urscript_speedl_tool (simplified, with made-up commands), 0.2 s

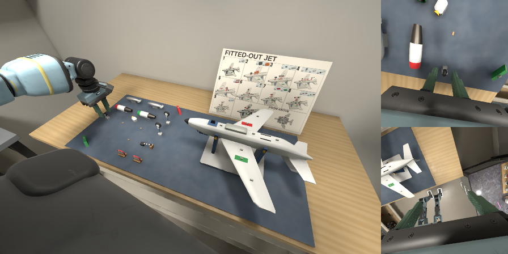R 410 129 37, 0 100 0, 88 0 -48, 110. L -402 442 520, 0 100 0, -37 0 -93, 33. Base. Head 29 46. Camera 492, 0 72 69, 100 0 0

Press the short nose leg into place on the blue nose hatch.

right: speedl(in_tool([0.000, 0.000, 0.000, 0.00, 0.00, 0.00]), a=5)
right: rq_move(0)
left: speedl(in_tool([0.001, 0.000, 0.070, 0.00, 0.00, 0.00]), a=5)
left: rq_move(179)
set_base([0.000, 0.000, 0.00])
set_head([0.00, 0.00])
